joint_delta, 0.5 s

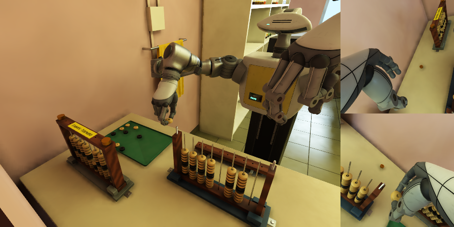R joints 78 58 -51 117 69 -85 56, 656 -147 241, 0 0 -100, 96 28 0, 11, tips 17 32 122, 18 70 123, 7 48 69, -11 46 62. L joints 97 58 -46 84 91 -91 21, 703 210 433, 0 0 -100, -87 50 0, 54, tips 13 -16 134, 26 -86 135, 6 -86 135, -11 -44 71. Torso joints 591. Base. Camera 1015 250 577, -59 -64 -49, -71 70 -6

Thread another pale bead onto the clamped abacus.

R567406473479482439597489t500504499i500496499m500500500r500500500 L499501500501500500500500t500501500i500500500m500500500r500500500 B500500500
